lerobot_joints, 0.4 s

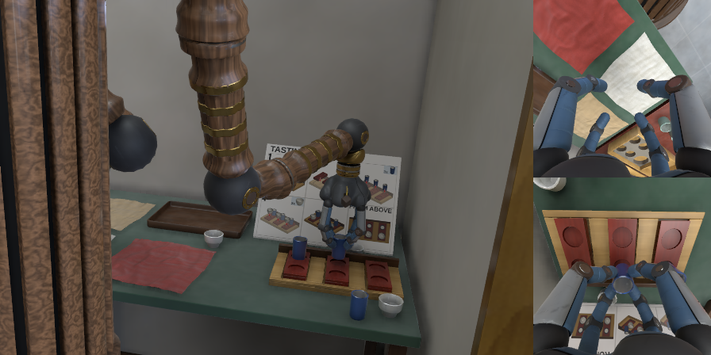R joints -16 19 38 89 -12 -103 -79, 642 -372 97, 0 0 -100, 56 83 0, 33, tips 0 -26 179, 28 0 178, 0 27 178, -24 0 179. L joints -73 41 110 129 -40 -107 -46, 449 301 199, 0 -1 -100, -98 -18 0, 79, tips 0 50 179, 49 0 179, 0 -49 179, -49 0 179. Torso joints 560. Base. Camera -587 -576 617, 91 31 -28, 34 -94 6
{"right_j1.pos": -16.1, "right_j2.pos": 19.0, "right_j3.pos": 37.8, "right_j4.pos": 88.6, "right_j5.pos": -12.1, "right_j6.pos": -103.2, "right_j7.pos": -79.3, "right_grip.pos": 17, "right_thumb_x.pos": 0.0, "right_thumb_y.pos": -25.7, "right_thumb_z.pos": 178.8, "right_index_x.pos": 27.7, "right_index_y.pos": -0.3, "right_index_z.pos": 178.3, "right_middle_x.pos": -0.1, "right_middle_y.pos": 27.0, "right_middle_z.pos": 178.5, "right_ring_x.pos": -23.8, "right_ring_y.pos": 0.0, "right_ring_z.pos": 179.2, "left_j1.pos": -72.9, "left_j2.pos": 41.5, "left_j3.pos": 110.0, "left_j4.pos": 128.7, "left_j5.pos": -40.1, "left_j6.pos": -107.0, "left_j7.pos": -46.4, "left_grip.pos": 40, "left_thumb_x.pos": 0.0, "left_thumb_y.pos": 49.6, "left_thumb_z.pos": 179.2, "left_index_x.pos": 49.0, "left_index_y.pos": 0.0, "left_index_z.pos": 178.7, "left_middle_x.pos": 0.0, "left_middle_y.pos": -49.0, "left_middle_z.pos": 178.7, "left_ring_x.pos": -49.1, "left_ring_y.pos": 0.0, "left_ring_z.pos": 178.7, "t1.pos": 559.6, "forward.pos": 0.0, "left.pos": 0.0, "turn_left.pos": 0.0}

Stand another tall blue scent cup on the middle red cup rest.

{"right_j1.pos": -16.0, "right_j2.pos": 19.0, "right_j3.pos": 37.8, "right_j4.pos": 88.0, "right_j5.pos": -12.0, "right_j6.pos": -102.6, "right_j7.pos": -79.3, "right_grip.pos": 9, "right_thumb_x.pos": 0.0, "right_thumb_y.pos": -20.2, "right_thumb_z.pos": 176.5, "right_index_x.pos": 19.5, "right_index_y.pos": -0.2, "right_index_z.pos": 175.5, "right_middle_x.pos": 0.0, "right_middle_y.pos": 19.0, "right_middle_z.pos": 175.5, "right_ring_x.pos": -14.7, "right_ring_y.pos": 0.1, "right_ring_z.pos": 175.1, "left_j1.pos": -72.9, "left_j2.pos": 41.5, "left_j3.pos": 110.1, "left_j4.pos": 128.7, "left_j5.pos": -40.1, "left_j6.pos": -107.1, "left_j7.pos": -46.4, "left_grip.pos": 41, "left_thumb_x.pos": 0.0, "left_thumb_y.pos": 49.6, "left_thumb_z.pos": 179.3, "left_index_x.pos": 49.4, "left_index_y.pos": 0.0, "left_index_z.pos": 178.8, "left_middle_x.pos": 0.0, "left_middle_y.pos": -49.4, "left_middle_z.pos": 178.8, "left_ring_x.pos": -49.4, "left_ring_y.pos": 0.0, "left_ring_z.pos": 178.7, "t1.pos": 559.6, "forward.pos": 0.0, "left.pos": 0.0, "turn_left.pos": 0.0}
